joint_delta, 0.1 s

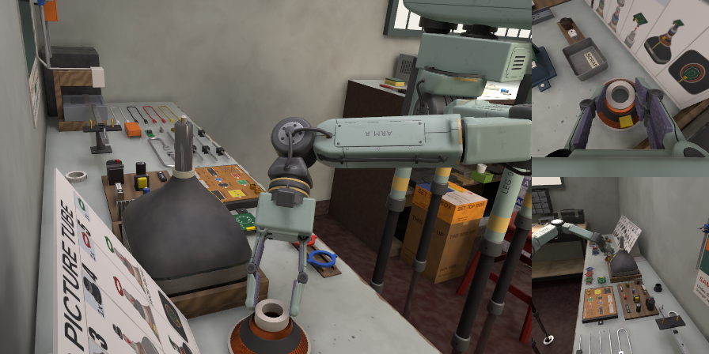R joints -54 100 97 111 128 88 -103, 818 113 836, 52 48 -70, 67 -74 -1, 46. Torso joints 591. Base. Camera 1146 447 1209, -61 -70 -38, -77 63 8

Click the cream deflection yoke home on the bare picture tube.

R500501499500499501501490
